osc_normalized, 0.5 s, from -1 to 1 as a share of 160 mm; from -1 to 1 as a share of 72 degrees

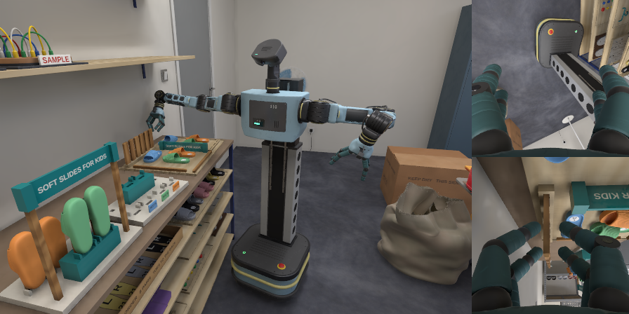R 150 -742 133, 59 20 -78, -30 95 1, 21, tips 19 -19 131, 19 18 131, -19 18 131, -19 -18 131. L 242 412 138, -13 -37 -92, 6 -93 36, 112, tips 19 66 131, 19 -66 131, -19 -66 131, -19 66 131. Base. Camera 1349 531 594, -81 -47 -37, -49 87 -2

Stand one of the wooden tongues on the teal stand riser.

[0.010, 0.000, -0.014, 0.000, 0.000, 0.000, 0.63, 0.000, 0.000, 0.000, 0.000, 0.000, 0.000, 0.000, 0.000, 0.000, 0.000, 0.000, 0.000, 0.001, 0.001, -0.001, 0.000, 0.000, 0.000, -1.00, 0.000, 0.000, 0.000, 0.000, 0.000, 0.000, 0.000, 0.000, 0.000, 0.000, 0.000, 0.000, 0.000, 0.000, 0.000]
